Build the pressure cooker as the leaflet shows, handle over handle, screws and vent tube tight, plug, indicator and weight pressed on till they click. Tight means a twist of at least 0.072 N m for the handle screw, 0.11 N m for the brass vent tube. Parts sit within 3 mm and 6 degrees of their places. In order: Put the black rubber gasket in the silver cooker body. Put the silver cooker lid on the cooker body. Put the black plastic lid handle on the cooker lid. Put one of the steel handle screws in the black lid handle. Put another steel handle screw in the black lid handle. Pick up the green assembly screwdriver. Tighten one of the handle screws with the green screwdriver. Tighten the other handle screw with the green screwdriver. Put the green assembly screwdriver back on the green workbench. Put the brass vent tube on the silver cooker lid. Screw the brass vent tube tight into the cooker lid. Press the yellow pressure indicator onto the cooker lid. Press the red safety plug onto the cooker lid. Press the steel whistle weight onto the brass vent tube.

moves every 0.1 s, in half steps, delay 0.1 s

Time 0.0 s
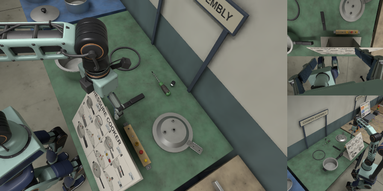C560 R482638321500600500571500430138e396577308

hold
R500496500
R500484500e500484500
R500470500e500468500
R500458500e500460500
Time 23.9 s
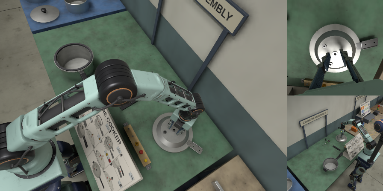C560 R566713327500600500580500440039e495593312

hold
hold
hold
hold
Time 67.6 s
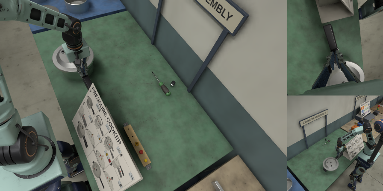C560 R446686388500600500415500447008e420559326

hold
hold
R500500500500500500512
hold
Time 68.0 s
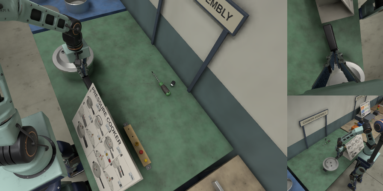C560 R446686388500600500415500447008e420559327

hold
hold
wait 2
R500494500
R502486500
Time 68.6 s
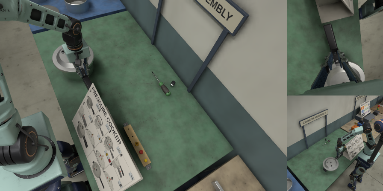C560 R446686388500600500415500447020e420559327

R512478501
R526472501500500500525
R551472503500502500500
R575478502
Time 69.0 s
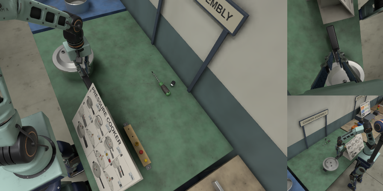C560 R449682388500600500415500447020e421558325

R597492504500502500500
R609506505
R614518504500502500500
R614528504
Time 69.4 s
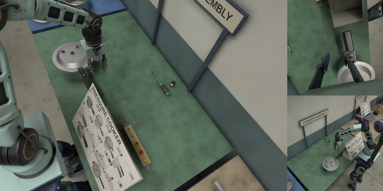C560 R469679388500600500415500448045e428561329

R616534504
R616536504500502498500
R614536504
R614536504502502498500
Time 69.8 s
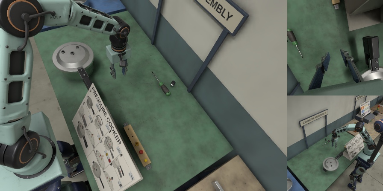C560 R494686389499600499414499449045e441569338

R613536506502502498500
R613536506
R613536506502502498500
R611536505
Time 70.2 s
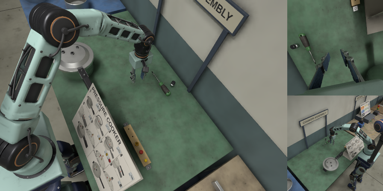C560 R516693390499600499413499450045e458582344

R611536505500502498500
R609536507
R601534505502502498500
R589530505
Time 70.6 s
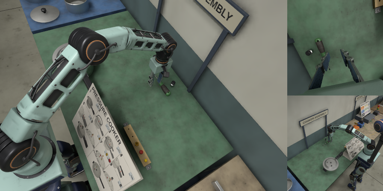C560 R543702391499600499413499452045e475602346

R564520505
R540512504
R520506502
hold
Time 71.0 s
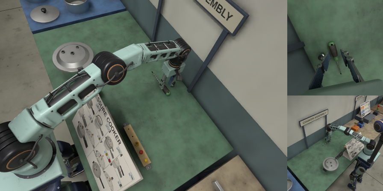C560 R558706391499600500412499452045e487620343

hold
hold
hold
R502508502500500498500
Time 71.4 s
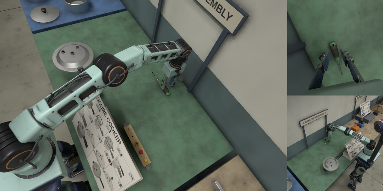C560 R559707391500600500412500452045e487621343

R501520504
R501534504502500498500
R501544504
R500546502500498498500
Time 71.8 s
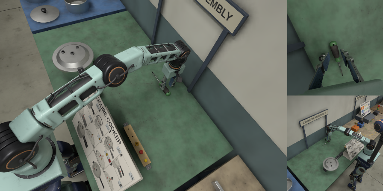C560 R559711392501600501412501452045e487622343

R502540502
R500530502
R500518500
R500510500
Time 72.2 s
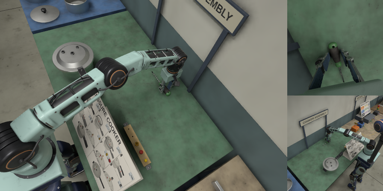C560 R559719392502600501413502451045e488627344

hold
R500500500
hold
R500500500500500500484
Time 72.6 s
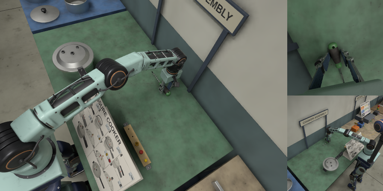C560 R559720392502600501413502451045e488628344

hold
hold
hold
hold
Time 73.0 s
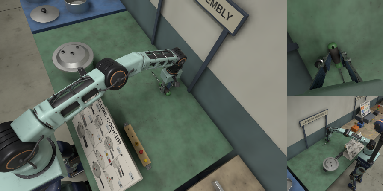C560 R559720392502600501413502451032e488628344

R500500500500502500495
hold
R500500500500500500500
hold
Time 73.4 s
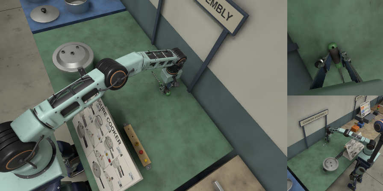C560 R559720392502600501412502452032e488628344

hold
R500494500
R500484500
R499468494500494498500
R497454485503484496500
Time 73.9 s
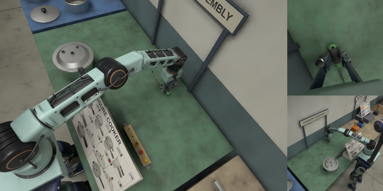C560 R559718392502600501413502451032e488627344

R493440468503468495500
R486436448502450490500
R480438428501432486500
R477444417499422484500
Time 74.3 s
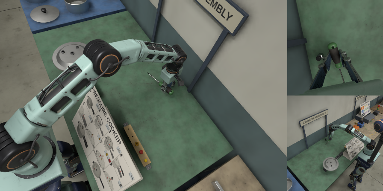C560 R557706383508600505432509427032e482605342

R476456411498418481500
R474468409494416480500
R474486409492418480500
R477504415490420478500
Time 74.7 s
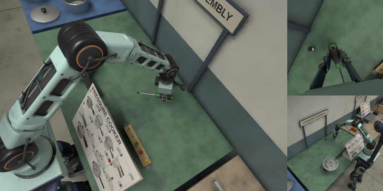C560 R552697364520597511489514402032e475580327

R478526422488426477500
R480542430490436481500
R486540450492454488500
R493530468493472492500
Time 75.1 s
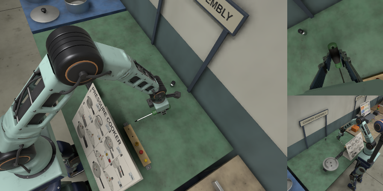C560 R547704348528594516541503409032e476572312

R495516487497488497500
R496506497498496500500
hold
hold
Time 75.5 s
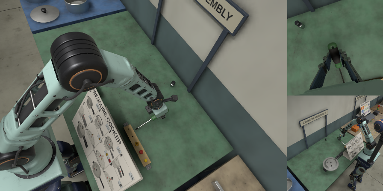C560 R547707345529594517550500413032e478572308

hold
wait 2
R495506497500500498500
R487512493
R485514493
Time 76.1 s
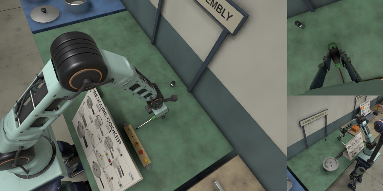C560 R547707345529594517549500413032e478572309

R487510493
R493504496500500502500
R491500496
R489492494497500503500
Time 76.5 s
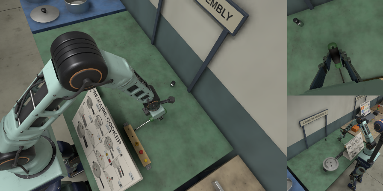C560 R544709344530594517550500413032e478572309

R486482491496500507500
R480472488494500509500
R475464482494500511500
R468458479491498512500
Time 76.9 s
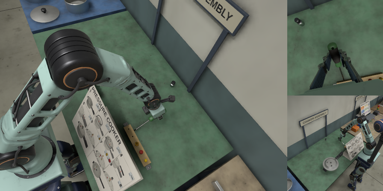C560 R543705343528595516549501413032e475569308

R464456476491498514500
R458458475491500514500
R453462472491500514500
R449468471493500515500
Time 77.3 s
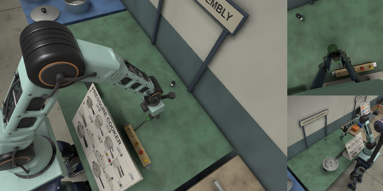C560 R536695339520597511549500413031e468563304

R447474468492500517500
R445480468490500516500
R445486468490500516500
R445492468492500517500
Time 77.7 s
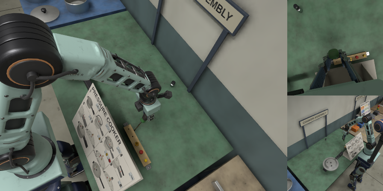C560 R526687333511599506550500413031e461558301

R451498471493500515500
R460502477493500513500
R469506483494500511500
R480506488
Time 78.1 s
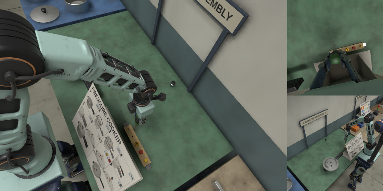C560 R518684328504600502550500413031e456556299

R488506491
hold
hold
R498506500
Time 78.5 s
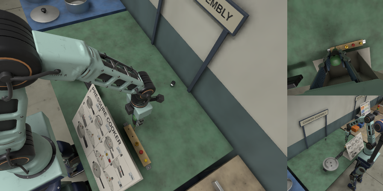C560 R514684326501600501550500413031e456556298

hold
hold
R498506500498500502490
hold
hold
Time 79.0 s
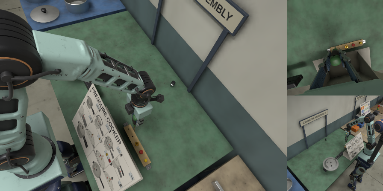C560 R514684326501600500550500413031e456556298

R498506498500500502500
hold
hold
hold
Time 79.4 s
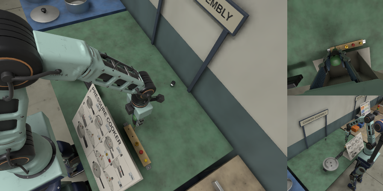C560 R515684326501600501550500413030e456556298

R498500500
R498492500
R495474503500496502500
R492460511500486502500
